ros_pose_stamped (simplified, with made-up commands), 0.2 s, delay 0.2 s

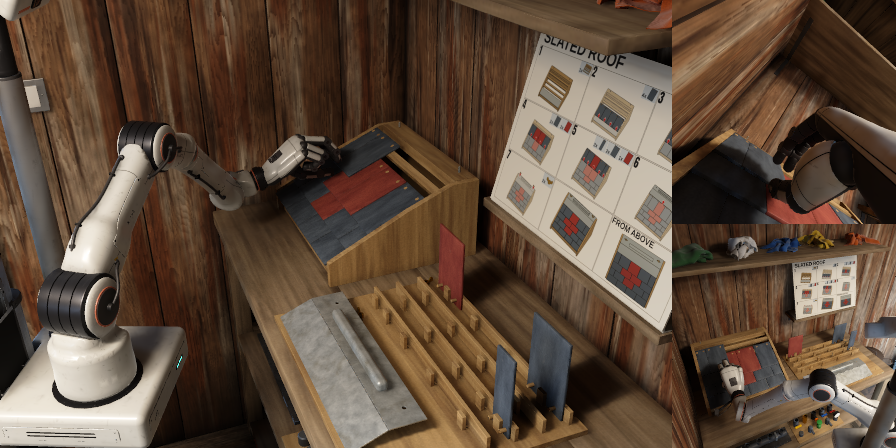R 456 751 166, 84 37 -41, 37 16 91, 21, tips 21 45 177, 33 88 178, 8 87 178, -14 58 88, -31 56 80. Base. Camera 647 -1070 928, -9 88 -46, 100 8 -4
pose: {position: {x: 0.4561, y: 0.7515, z: 0.1657}, orientation: {x: 0.459, y: 0.701, z: 0.458, w: 0.296}}
gripper: {position: 0.0214}
thumb: {thumb_x: 0.0214, thumb_y: 0.0451, thumb_z: 0.1765}
index: {index_x: 0.0333, index_y: 0.0885, index_z: 0.1782}
middle: {middle_x: 0.0085, middle_y: 0.0871, middle_z: 0.1777}
ring: {ring_x: -0.0141, ring_y: 0.0576, ring_z: 0.0881}
little: {little_x: -0.0311, little_y: 0.0564, little_z: 0.0801}
base: {forward: 0.0000, left: 0.0000, turn_left: 0.000}

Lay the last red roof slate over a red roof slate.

pose: {position: {x: 0.5084, y: 0.6835, z: 0.1891}, orientation: {x: 0.452, y: 0.706, z: 0.469, w: 0.277}}
gripper: {position: 0.0190}
thumb: {thumb_x: 0.0214, thumb_y: 0.0461, thumb_z: 0.1765}
index: {index_x: 0.0332, index_y: 0.0865, index_z: 0.1782}
middle: {middle_x: 0.0084, middle_y: 0.0865, middle_z: 0.1782}
ring: {ring_x: -0.0141, ring_y: 0.0573, ring_z: 0.0932}
little: {little_x: -0.0302, little_y: 0.0564, little_z: 0.0835}
base: {forward: -0.0002, left: 0.0000, turn_left: 0.000}
